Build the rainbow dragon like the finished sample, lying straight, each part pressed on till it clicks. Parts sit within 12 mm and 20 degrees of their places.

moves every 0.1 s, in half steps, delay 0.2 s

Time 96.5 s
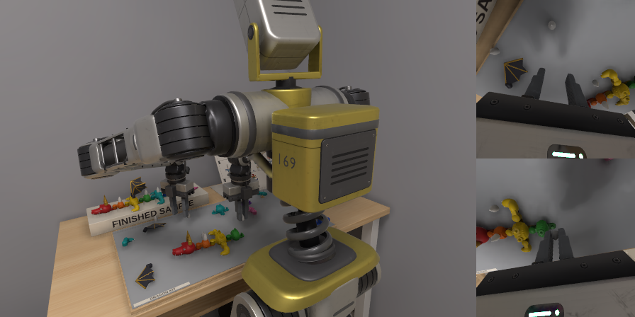C516 R495612452500600500586500552012e552536496 L440614469501600500586499449039e414542404

R499514499 L450502528500584500500
L449502527501584499500
L449500527501586499500
L449500527501586501500
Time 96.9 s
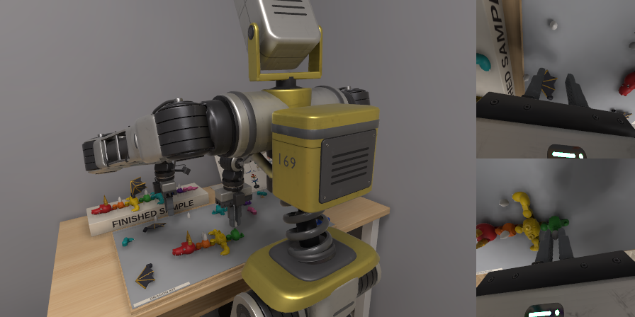C516 R491614448500600500586500552012e545539493 L429614475500600499538499408039e415540407

L450502525501582501500
L455502524500576500500
L463504519500560500500
L477506513500540500500
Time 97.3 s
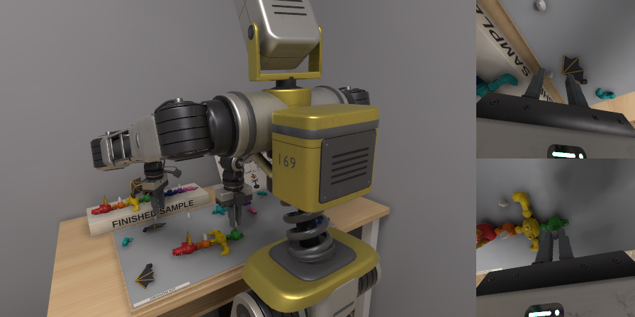C516 R491614448500600500586500552012e545539493 L417614481500600500477500403039e418540411

L490504506500520500500
hold
L500500500
hold
